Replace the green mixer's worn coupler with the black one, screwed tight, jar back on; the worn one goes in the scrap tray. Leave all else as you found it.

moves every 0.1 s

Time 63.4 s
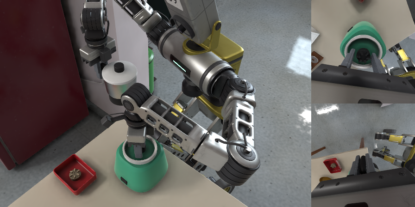C545 R453660445500600500564500577016e453602517 L488680382500600500503500600048e548643347

L500500500500459500500
L500500500500446500500
L500500500500443500500e504491501
L500500500500443500500
L500499500500443500500
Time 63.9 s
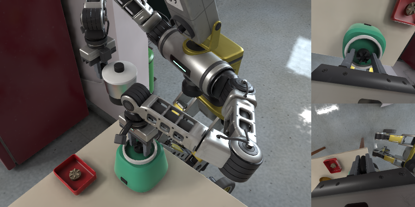C545 R453660445500600500564500577016e453602517 L488680382500600500419500558048e550640348

L500499500500443500500
L501500500500443500500
L501500500500443500500e504492501
L500500500500442500500
L500499500500442500500
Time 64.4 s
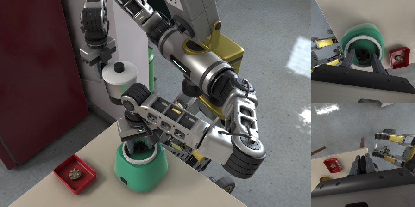C545 R453660445500600500564500577016e453602517 L488680382500600500409500458048e551637348

L500500500500443500500
L500500500500443500500e503491502
L500500501500443500500
L500499501500443500500
L500500500500443500500
